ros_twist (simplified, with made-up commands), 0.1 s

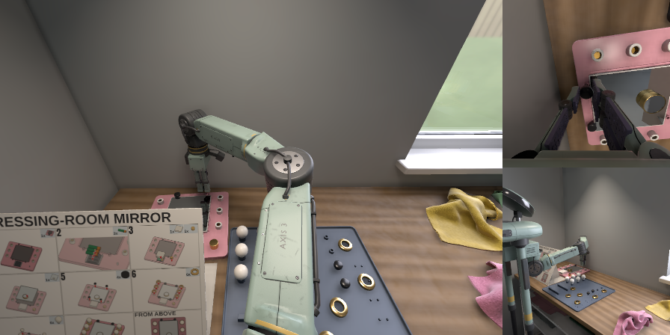R 831 172 69, 0 0 -100, -100 5 0, 21. Base. Camera 244 0 549, 83 0 -57, 0 -100 0

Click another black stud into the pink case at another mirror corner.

twist: {linear: {x: 0.001, y: -0.010, z: -0.061}, angular: {x: 0.00, y: 0.00, z: 0.00}}
gripper: {position: 0.010}
cmd_vel: {linear: {x: 0.000, y: 0.000}, angular: {z: 0.00}}
